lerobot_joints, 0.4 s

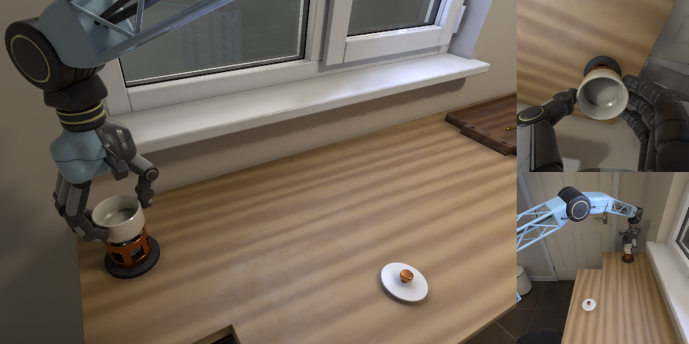R joints 18 69 11 46 -11 66 -63, 951 -216 124, 0 0 -100, 60 80 0, 76, tips 0 -51 176, 30 39 178, 0 48 178, -30 37 178. Torso joints 623. Base. Camera 625 139 522, 16 -78 -60, -98 -20 1
{"j1.pos": 17.7, "j2.pos": 68.9, "j3.pos": 10.6, "j4.pos": 46.1, "j5.pos": -10.7, "j6.pos": 65.9, "j7.pos": -62.5, "grip.pos": 50, "thumb_x.pos": 0.0, "thumb_y.pos": -50.5, "thumb_z.pos": 175.7, "index_x.pos": 30.3, "index_y.pos": 38.9, "index_z.pos": 177.7, "middle_x.pos": 0.0, "middle_y.pos": 48.5, "middle_z.pos": 178.3, "ring_x.pos": -30.3, "ring_y.pos": 36.8, "ring_z.pos": 177.8, "t1.pos": 622.9, "forward.pos": 0.0, "left.pos": 0.0, "turn_left.pos": 0.0}

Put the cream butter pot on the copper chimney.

{"j1.pos": 17.6, "j2.pos": 69.8, "j3.pos": 10.6, "j4.pos": 46.1, "j5.pos": -10.7, "j6.pos": 64.9, "j7.pos": -62.4, "grip.pos": 40, "thumb_x.pos": 0.0, "thumb_y.pos": -29.0, "thumb_z.pos": 172.8, "index_x.pos": 30.3, "index_y.pos": 28.4, "index_z.pos": 175.8, "middle_x.pos": 0.0, "middle_y.pos": 30.9, "middle_z.pos": 176.2, "ring_x.pos": -30.3, "ring_y.pos": 28.8, "ring_z.pos": 176.5, "t1.pos": 623.0, "forward.pos": 0.0, "left.pos": 0.0, "turn_left.pos": 0.0}
